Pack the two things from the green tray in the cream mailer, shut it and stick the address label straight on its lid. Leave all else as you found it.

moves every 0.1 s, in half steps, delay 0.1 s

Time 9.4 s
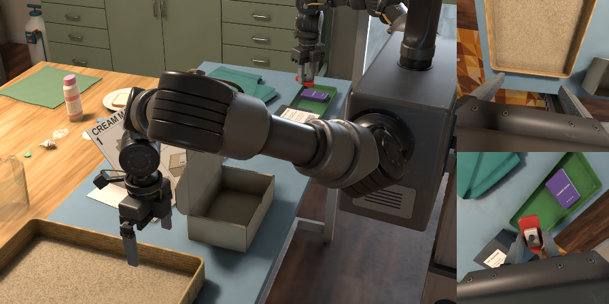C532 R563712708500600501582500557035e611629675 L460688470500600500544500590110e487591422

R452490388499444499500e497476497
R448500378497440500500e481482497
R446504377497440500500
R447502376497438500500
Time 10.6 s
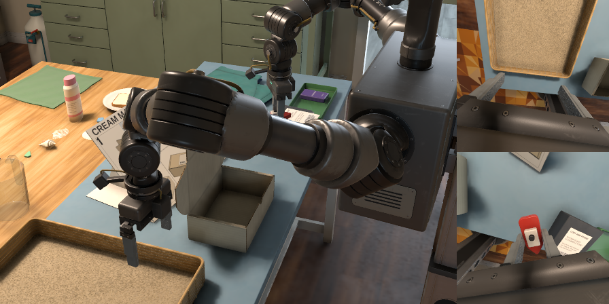C532 R534710637500600500475500597035e584620668 L460688470500600500544500590110e487591422

R447502376500438500500e393480440
R446502377499438499500e395484431
R446502377497438500500e401486425
R449502377499440501500e405488418
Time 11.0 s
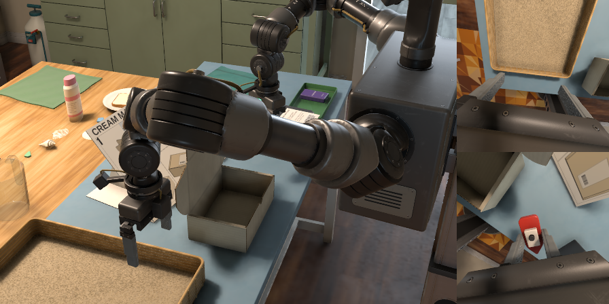C532 R523710613501600500437500577035e562617656 L460688470500600500544500590110e487591422

R450502378499440501500e410488409
R451502381500442500500
R452504388500446500500
R456516399499460501500
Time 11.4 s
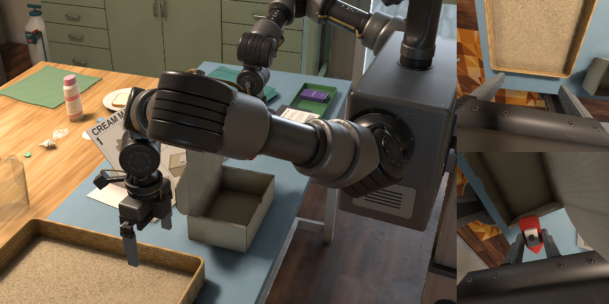C532 R512710587501600500409500542035e540616634 L460688470500600500544500590110e487591422

R461536409499478501500
R470538431
R485524463
hold
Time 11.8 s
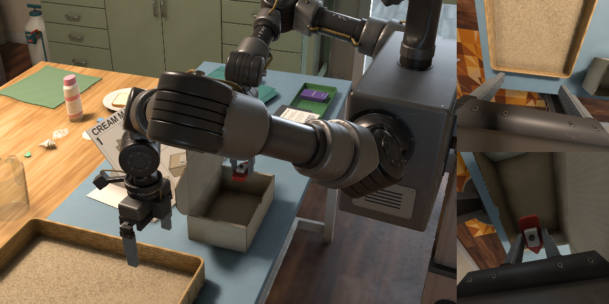C532 R506715573500600500406500533035e532621622 L460688470500600500544500590110e487591422

hold
hold
hold
hold
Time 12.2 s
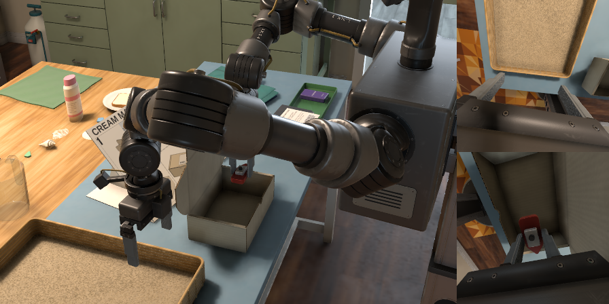C532 R506715572500600500406500533035e531622621 L460688470500600500544500590110e487591422

R499502501
hold
hold
R500504500
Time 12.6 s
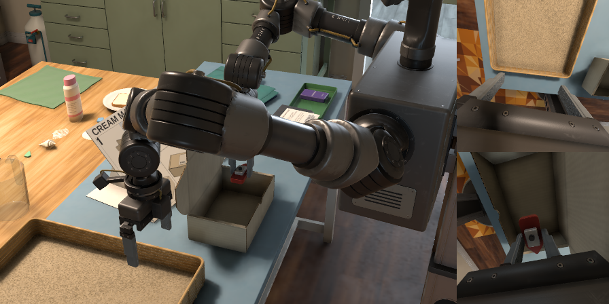C532 R506715573500600500406500533035e531622621 L460688470500600500544500590110e487591422

hold
hold
R501530501
R500558503e493528493
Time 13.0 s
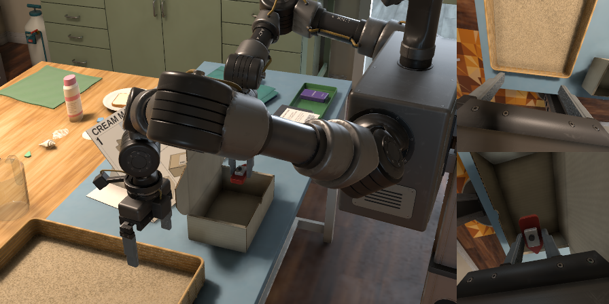C532 R506716572500600500406500533035e531622621 L460688470500600500544500590110e487591422

R502576504
R499574504500502500500
R500574503
R500572500
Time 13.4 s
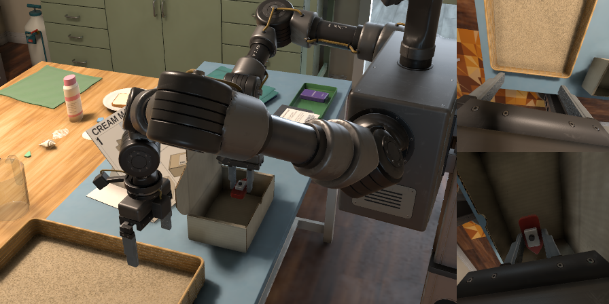C532 R506730573501600500406501534035e530630621 L460688470500600500544500590110e487591422

R501556501
R501538501
R500526500
R500522500
